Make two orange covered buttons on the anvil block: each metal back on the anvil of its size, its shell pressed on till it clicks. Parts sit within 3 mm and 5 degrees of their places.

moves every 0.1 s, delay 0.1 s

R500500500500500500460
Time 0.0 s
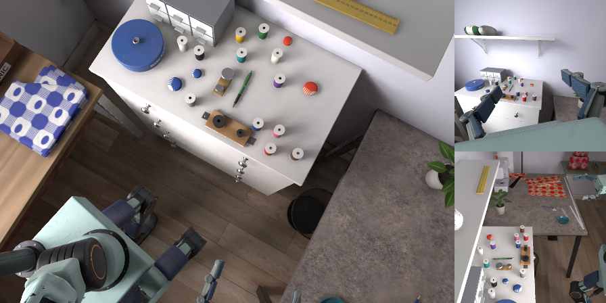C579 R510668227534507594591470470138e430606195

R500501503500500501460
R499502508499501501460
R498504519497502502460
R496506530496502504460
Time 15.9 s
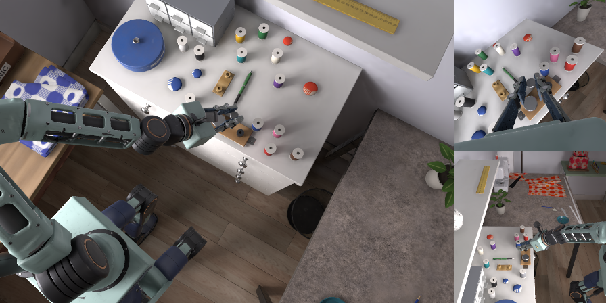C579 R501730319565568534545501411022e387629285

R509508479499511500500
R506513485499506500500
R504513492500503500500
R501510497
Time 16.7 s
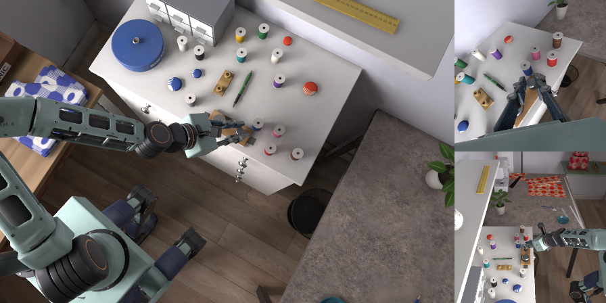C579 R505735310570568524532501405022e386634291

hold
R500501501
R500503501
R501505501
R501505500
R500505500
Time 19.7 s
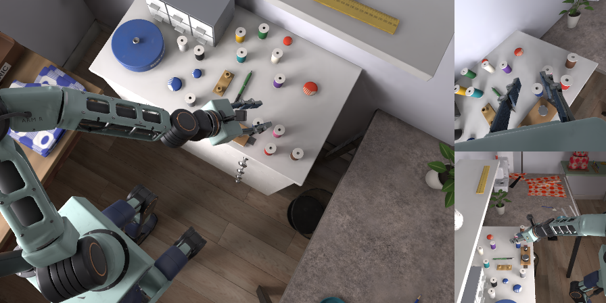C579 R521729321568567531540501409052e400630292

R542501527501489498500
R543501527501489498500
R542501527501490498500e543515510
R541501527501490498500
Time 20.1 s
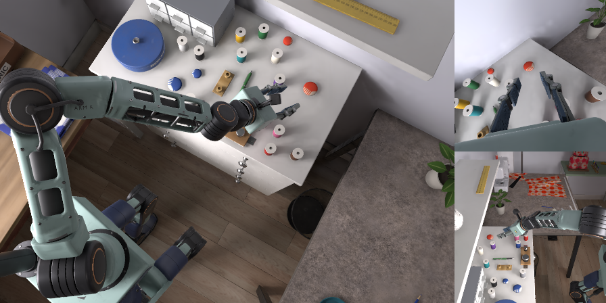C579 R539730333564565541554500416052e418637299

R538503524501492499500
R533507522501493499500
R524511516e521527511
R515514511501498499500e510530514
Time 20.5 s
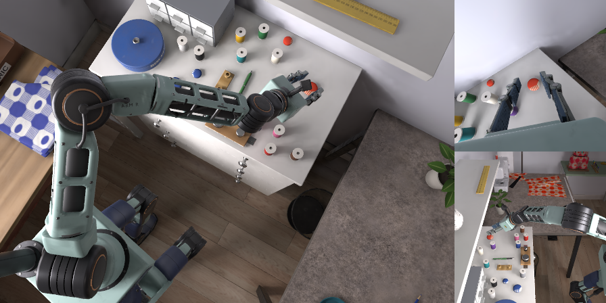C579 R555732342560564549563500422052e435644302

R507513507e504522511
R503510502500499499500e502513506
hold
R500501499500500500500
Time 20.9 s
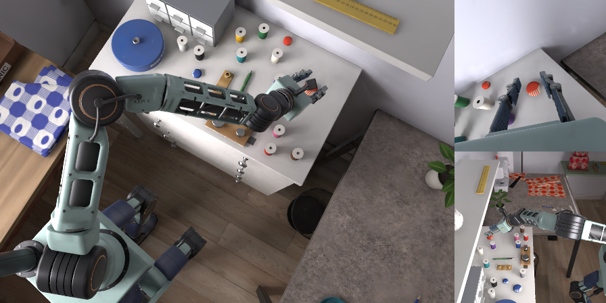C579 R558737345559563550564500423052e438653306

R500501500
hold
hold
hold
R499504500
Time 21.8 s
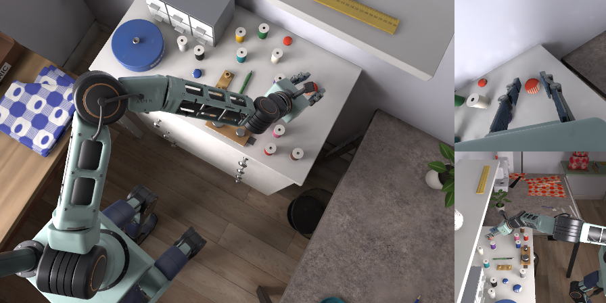C579 R558742344559563550564500423052e438656307

R499509500
hold
hold
R500500500
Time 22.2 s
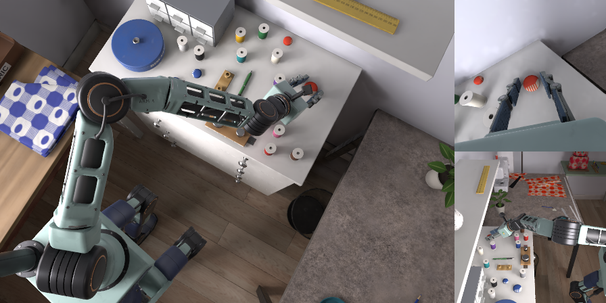C579 R557745344560563550564500423052e438659308

R500500500500500500478
hold
hold
hold
hold
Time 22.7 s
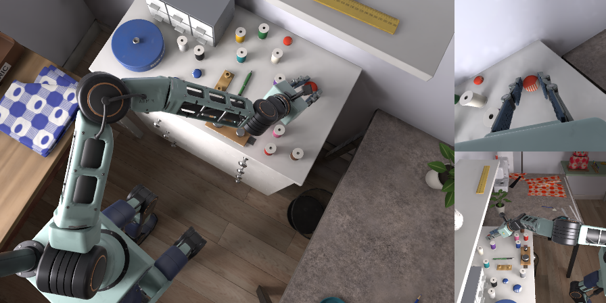C579 R557745344560563550564500423041e438659308

hold
hold
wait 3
R500495500
R500488500
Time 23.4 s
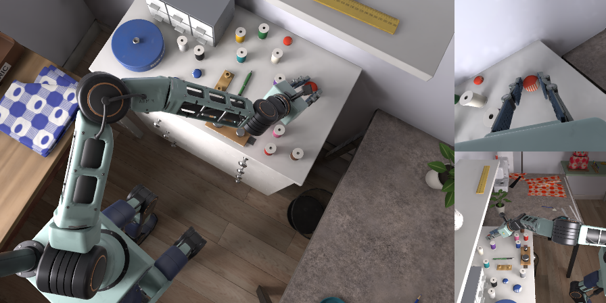C579 R557745344560563550564500423041e438659308

R498481499
R494476498
R484475494500502500500
R473479490500504500500
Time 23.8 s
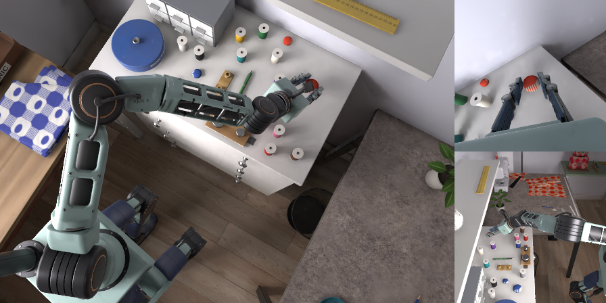C579 R556738344560563550564500423041e436653306

R462485486500506500500
R455491484500508500500
R453495483500509501500
R452496483500509501500
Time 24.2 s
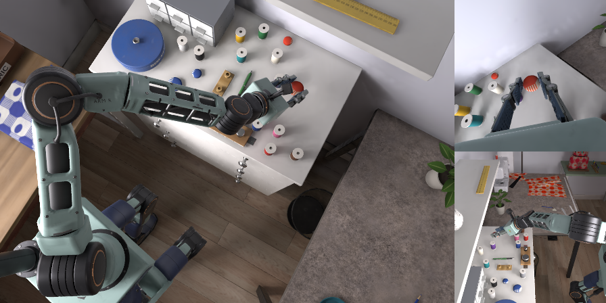C579 R541730338564563545558500418041e420644304

R454497482500510500500
R452497482499510500500
R452497483499510501500
R454496483500510501500
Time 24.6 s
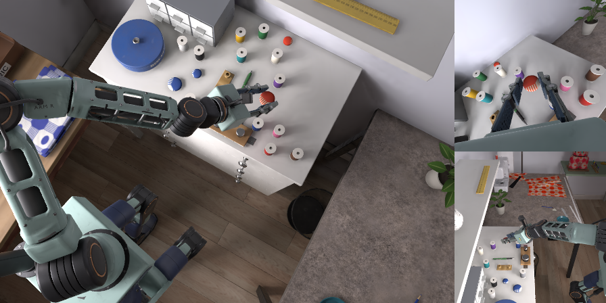C579 R520728331569562536546500411041e398638298

R453497483500509500500
R454499483500508500500
R459503485500507500500
R467508488499505500500
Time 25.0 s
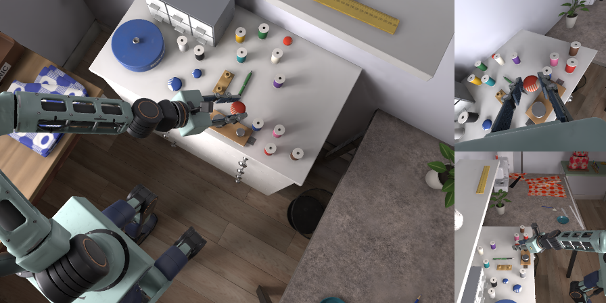C579 R500727323573563527534501406041e379633285

R476515492499503500500
R486517495
R494515498
R498510500
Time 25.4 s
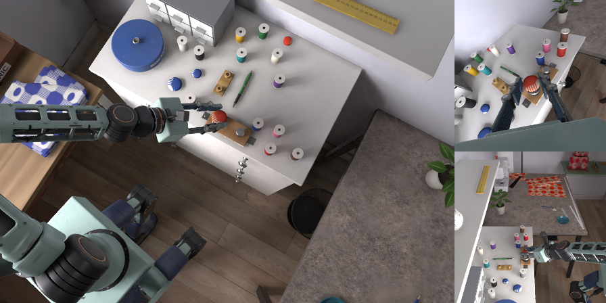C579 R489732319575562523529500404041e369637282

R500505500
hold
R500500500
R500500500500501500500
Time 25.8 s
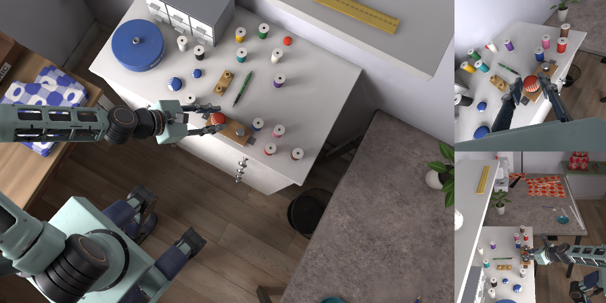C579 R489735319575563523529500404041e368639283

hold
hold
hold
R501502501e498505503
R502504502
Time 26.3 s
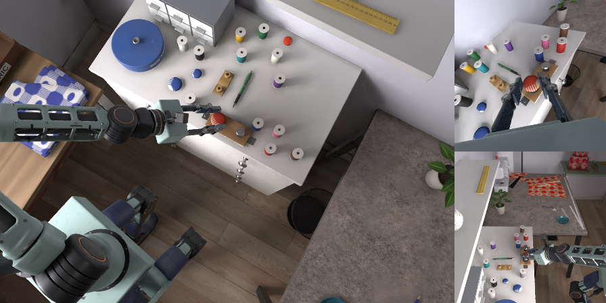C579 R489735319575563522528500404041e368639283

R501505501
R500505500
R500506500
R500506500
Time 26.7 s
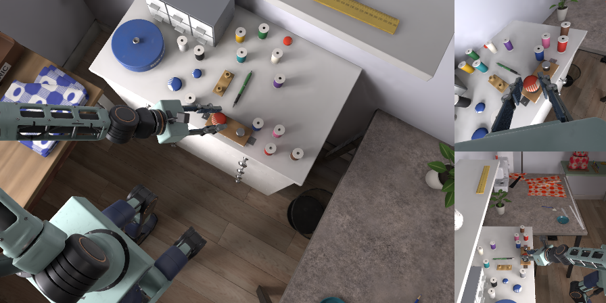C579 R489736319575563522528500404041e367642285

R501506500
R500508500
R500510500e497512506
R501512500
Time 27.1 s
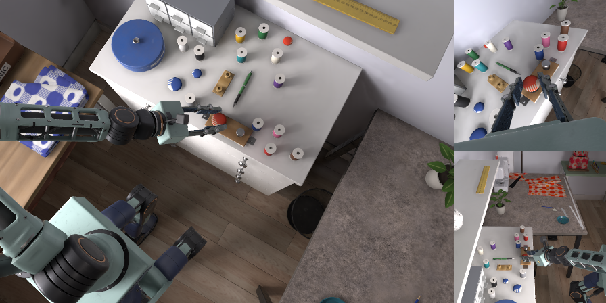C579 R489737319576562522528500404041e366645286

R501501501500500500500
R501501501499500501500
R501501501500500502500
hold
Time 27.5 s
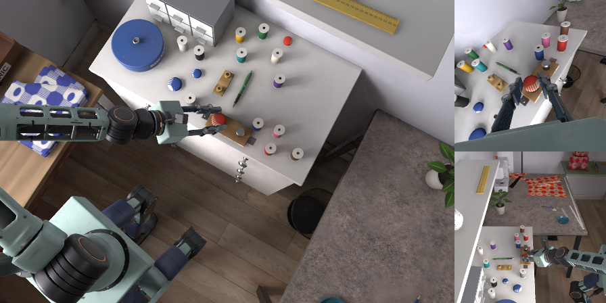C579 R489737319576562522528500404041e365645286

hold
hold
R500500500
hold
hold
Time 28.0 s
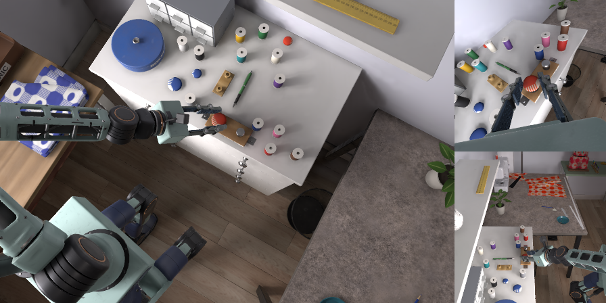C579 R489737319575562522528500404041e366645286

hold
R500500500500500500511
hold
hold
hold
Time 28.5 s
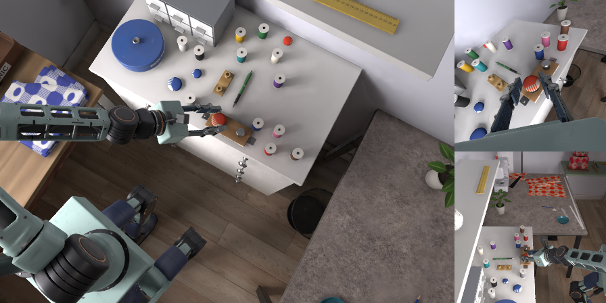C579 R489737319575562522528500404051e366645286

hold
R500497500
R501492500
R502485501500499501500
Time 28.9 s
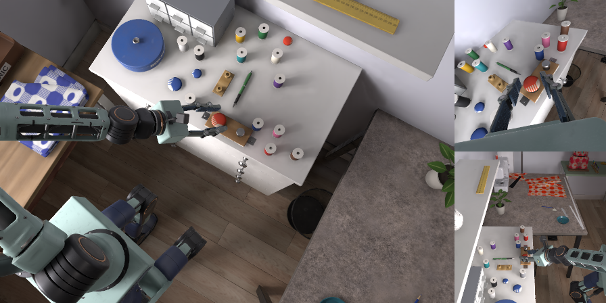C579 R489736319575562522528500404052e366644286

R503480503
R509481510500498500500
R518485521500496499486
R527492530500493499500
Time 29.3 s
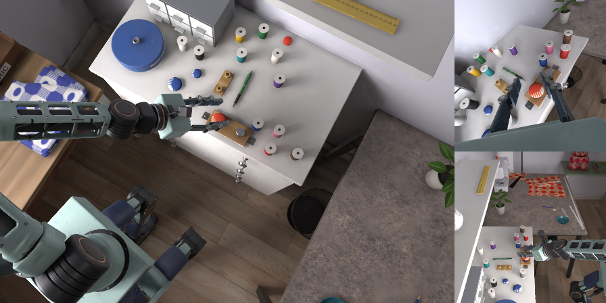C579 R492729323574563524531501405052e371634282

R532498536500490500500
R534501540501487500500
R535502541501485499500
R534501541501485499500
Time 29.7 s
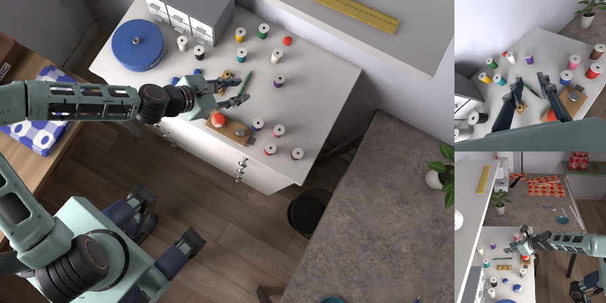C579 R506728339569563536546501411038e383638292

R534501541501484499500
R534502541500484499500
R535503542500483499500
R535502542501484499500
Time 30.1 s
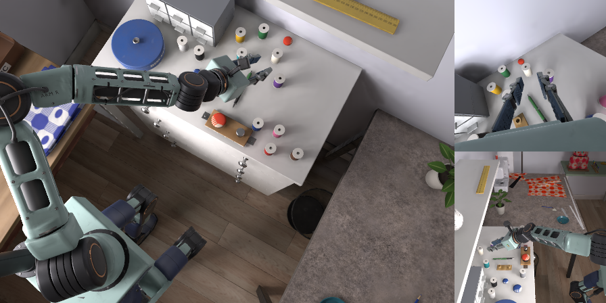C579 R521729357560562551565500424038e399647304

R535502541501485499500
R533503540501487500500
R531505537501489500500
R525509531501491499500
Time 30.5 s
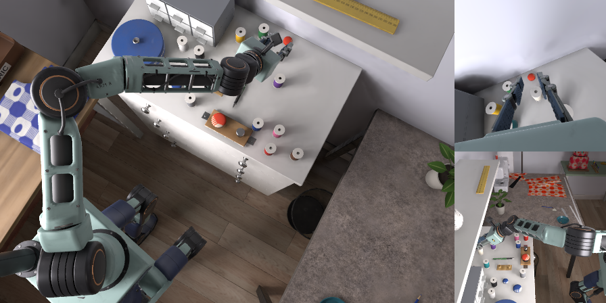C579 R536730374548562562579500438038e420654310

R517515522501494499500
R510515513
R503512506
R499507502
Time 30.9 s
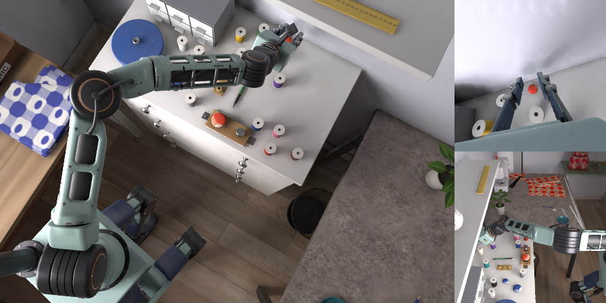C579 R543735382544561566583500444038e433663311

R500504500500500500500
hold
hold
hold
R499504500
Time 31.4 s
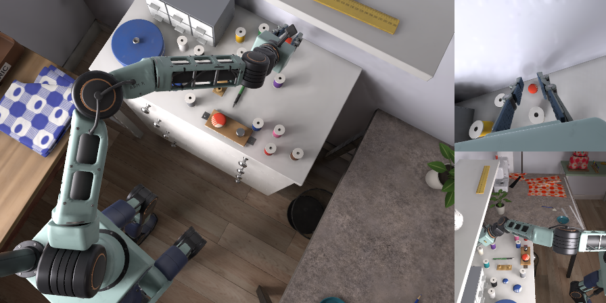C579 R543737382544561566583500444038e433664312

R499510499
R499515500
R499516500
R499513500
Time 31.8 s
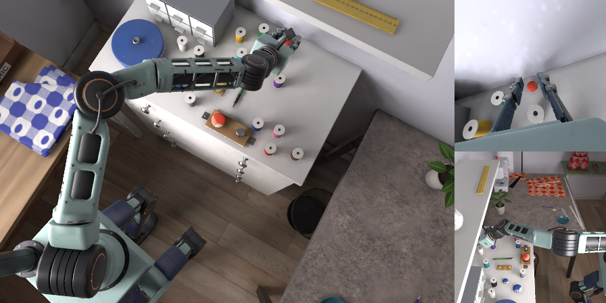C579 R543741382544561566583500444038e433666312

R500508500
R500504500
hold
hold
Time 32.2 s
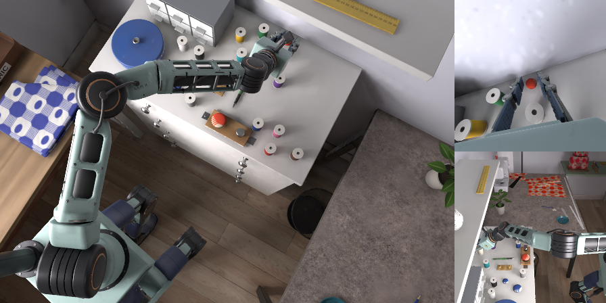C579 R543745382544561566583500444038e434669313

R500500500500500500478
hold
hold
hold
hold
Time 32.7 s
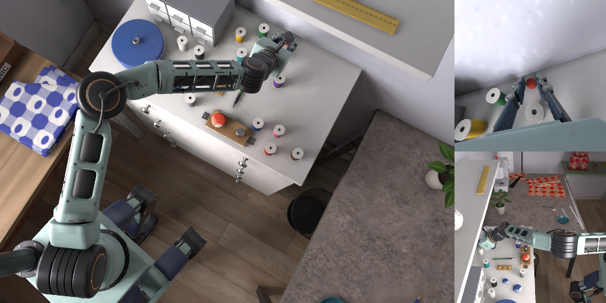C579 R543745382544561566583500444028e434669313

hold
hold
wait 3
R500494500
R500486499
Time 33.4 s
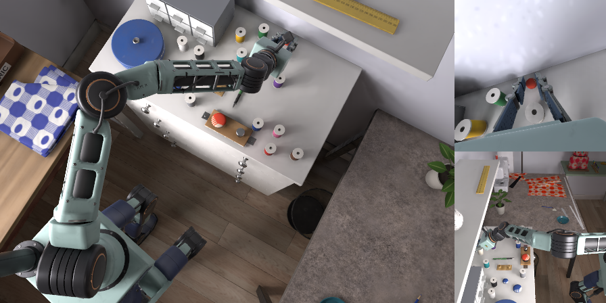C579 R543745382544561566583500444027e434669313

R499477499
R498471497
R494473489500503501500
R488478478500506501500
